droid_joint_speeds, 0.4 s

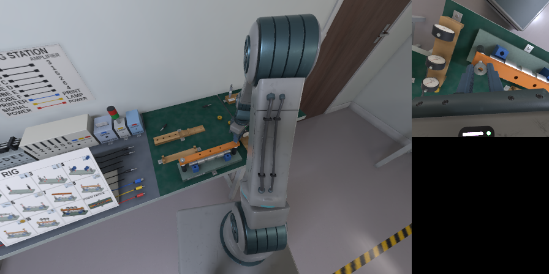R joints 2 24 -11 124 9 33 -63, 455 -83 153, 0 0 -100, -68 73 0, 22. Torso joints 567. Base. Head -9 52. Camera -2 139 772, 61 -9 -78, -15 -99 0

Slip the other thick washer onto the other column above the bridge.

[0.02, 0.05, 0.02, 0.01, 0.02, -0.07, -0.02, 1.00, 0.000, 0.000, 0.000, 0.000, 0.00, 0.00]
